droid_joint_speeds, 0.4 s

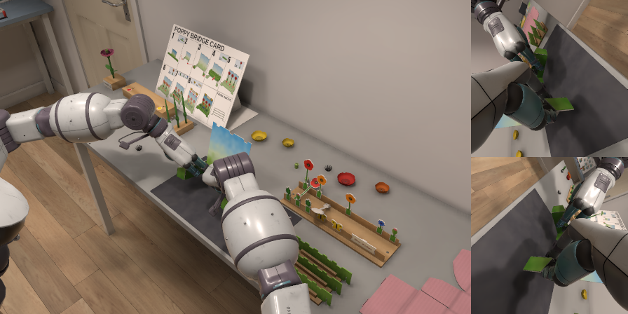R joints 110 21 -74 101 72 -59 -33, 728 193 61, 44 9 -89, -20 98 0, 0, tips 21 48 153, 30 64 155, 5 68 154. L joints 75 76 -37 118 88 -54 -49, 692 347 61, 45 12 -89, -26 96 0, 0, tips 21 -47 153, 29 -65 154, 5 -65 154. Torso joints 291. Base. Camera 322 -577 922, 37 67 -64, 85 -52 -4

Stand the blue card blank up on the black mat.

[-0.19, 0.10, -0.07, 0.24, -0.77, 0.34, 0.08, 1.00, 0.000, 0.000, 0.000, 0.000, 0.000, 0.000, 0.000, 0.000, 0.000, -0.32, 0.18, -0.03, 0.19, -0.64, 0.72, 0.09, 1.00, 0.000, 0.000, 0.000, 0.000, 0.000, 0.000, 0.000, 0.000, 0.000, 0.000, 0.000, 0.000, 0.000]
